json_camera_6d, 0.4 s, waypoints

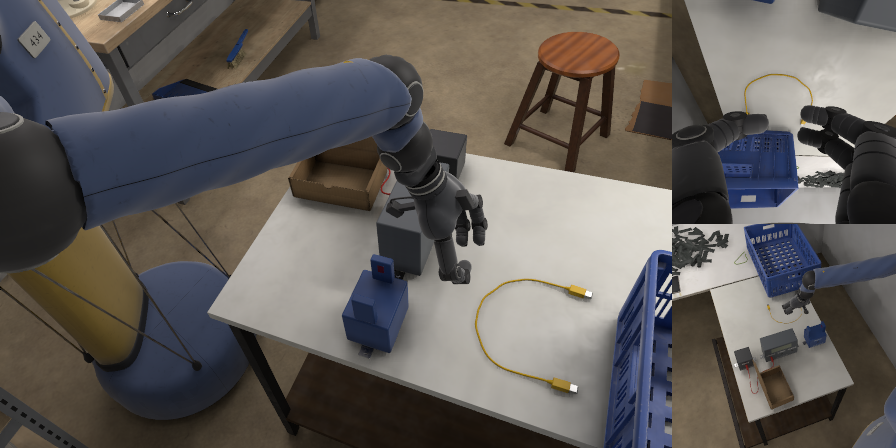R 225 54 875, 50 62 61, 30 -78 55, 36, tips 0 -30 158, 15 29 160, -15 28 160. Base. Camera 894, -12 -65 -75
{"arm": {"position": [0.225, 0.054, 0.875], "rotation": [-0.814, 0.089, 0.574, 0.303, -0.778, 0.551], "gripper": 0.036, "thumb": [0.000, -0.030, 0.158], "index": [0.015, 0.029, 0.160], "middle": [-0.015, 0.028, 0.160]}, "base": [0.000, 0.000, 0.000]}

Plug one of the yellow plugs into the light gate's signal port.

{"arm": {"position": [0.331, 0.177, 0.838], "rotation": [-0.923, -0.117, 0.367, 0.329, -0.734, 0.594], "gripper": 0.036, "thumb": [0.000, -0.030, 0.159], "index": [0.015, 0.028, 0.160], "middle": [-0.015, 0.028, 0.160]}, "base": [0.000, 0.000, 0.000]}
